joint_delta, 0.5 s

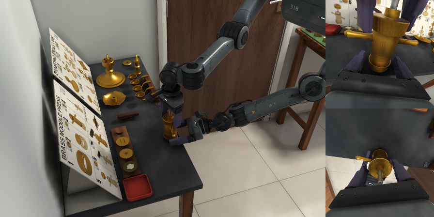R joints 54 -15 -6 34 70 -85 125, 643 -144 909, 1 0 -100, 1 -100 0, 71. L joints 32 -10 -61 35 18 5 -147, 639 -142 821, 82 -51 -25, -53 -85 0, 80. Torso joints 484. Base. Camera 1206 605 1750, -44 -63 -64, -81 59 -2

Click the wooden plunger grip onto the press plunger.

R506608267629531249559475 L402664472824528371462500 T499
